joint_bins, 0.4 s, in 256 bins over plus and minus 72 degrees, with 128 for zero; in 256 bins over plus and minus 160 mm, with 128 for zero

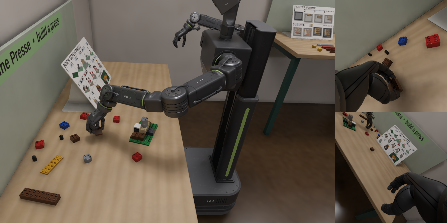R joints 93 143 -82 127 115 -69 -36, 201 -481 201, 0 0 -100, 95 32 0, 34, tips 13 16 105, 20 62 105, 6 63 105, -8 34 55, -18 32 50. L joints 78 40 -91 76 56 -65 66, 638 252 39, -12 -5 -99, -93 -35 13, 26, tips 12 -20 104, 21 -58 105, 4 -59 105, -8 -34 52, -17 -33 47. Torso joints 616. Base. Camera 427 1118 737, -10 -82 -56, -100 6 8

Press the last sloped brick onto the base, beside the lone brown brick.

128 128 128 128 128 128 128 110 128 128 128 128 128 128 128 128 128 128 128 128 128 128 128 133 143 127 151 145 141 84 35 128 128 128 128 128 128 128 128 128 128 128 126 128 127 126 128 128 128 128
